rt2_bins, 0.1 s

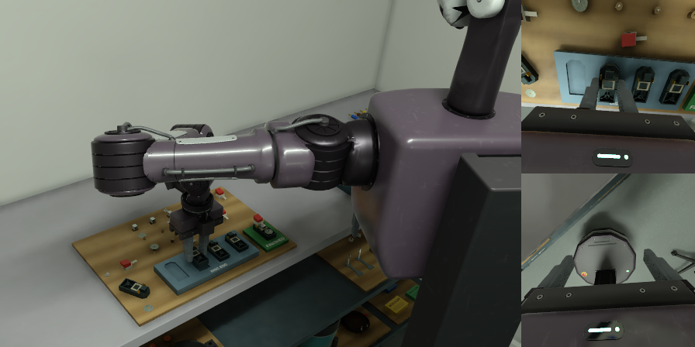R 370 -59 41, 0 0 -100, 0 -100 0, 110. L 298 399 50, 0 0 -100, 53 -85 0, 28. Base. Camera -682 472 888, 83 -17 -53, -15 -99 8

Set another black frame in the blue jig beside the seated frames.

0 128 128 128 128 128 128 0 128 127 128 128 128 128 200 128 128 128
